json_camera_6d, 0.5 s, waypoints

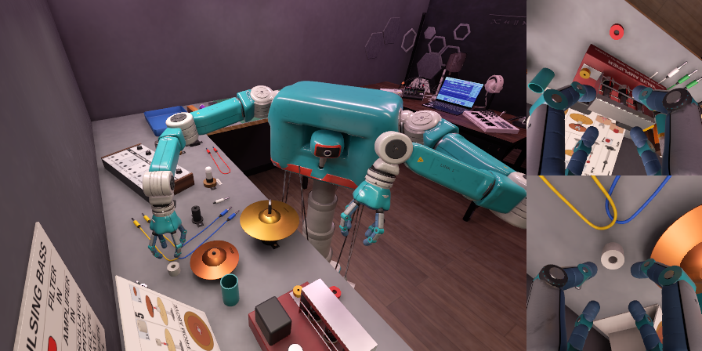R -278 220 813, 2 93 37, 75 23 -62, 51, tips 0 -33 124, 32 0 123, 0 32 123, -32 0 123. L 226 136 653, -26 93 27, 91 14 38, 55, tips 0 34 123, 34 0 123, 0 -34 123, -35 0 123. Base. Camera 725, 0 -84 -55
{"right": {"position": [-0.278, 0.220, 0.813], "rotation": [0.660, -0.288, 0.694, 0.752, 0.234, -0.617], "gripper": 0.051, "thumb": [0.000, -0.033, 0.124], "index": [0.032, 0.000, 0.123], "middle": [0.000, 0.032, 0.123], "ring": [-0.032, 0.000, 0.123]}, "left": {"position": [0.226, 0.136, 0.653], "rotation": [-0.316, -0.351, 0.881, 0.912, 0.144, 0.384], "gripper": 0.055, "thumb": [0.000, 0.034, 0.123], "index": [0.034, 0.000, 0.123], "middle": [0.000, -0.034, 0.123], "ring": [-0.035, 0.000, 0.123]}, "base": [0.000, 0.000, 0.000]}

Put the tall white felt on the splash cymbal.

{"right": {"position": [-0.280, 0.286, 0.850], "rotation": [0.643, -0.297, 0.706, 0.765, 0.233, -0.600], "gripper": 0.051, "thumb": [0.000, -0.033, 0.124], "index": [0.032, 0.000, 0.123], "middle": [0.000, 0.032, 0.123], "ring": [-0.033, 0.000, 0.123]}, "left": {"position": [0.226, 0.136, 0.653], "rotation": [-0.316, -0.351, 0.881, 0.912, 0.145, 0.384], "gripper": 0.055, "thumb": [0.000, 0.034, 0.123], "index": [0.034, 0.000, 0.123], "middle": [0.000, -0.034, 0.122], "ring": [-0.035, 0.000, 0.123]}, "base": [0.000, 0.000, 0.000]}
